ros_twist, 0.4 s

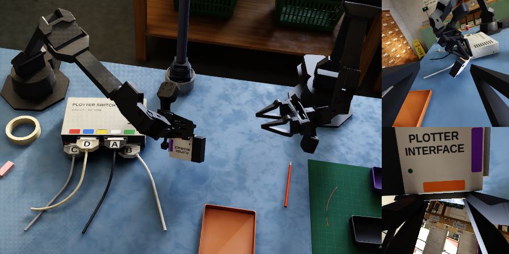R 292 20 853, -51 50 -70, -40 -86 -32, 42. L 334 220 954, 14 -98 -17, -92 -7 -38, 66. Camera 1129 -4 1835, -65 3 -76, -2 100 6

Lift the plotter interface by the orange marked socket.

right_twist: {linear: {x: -0.027, y: 0.079, z: 0.018}, angular: {x: 0.03, y: 1.39, z: -0.35}}
right_gripper: {position: 0.032}
left_twist: {linear: {x: 0.000, y: 0.000, z: 0.000}, angular: {x: 0.00, y: 0.00, z: 0.00}}
left_gripper: {position: 0.066}
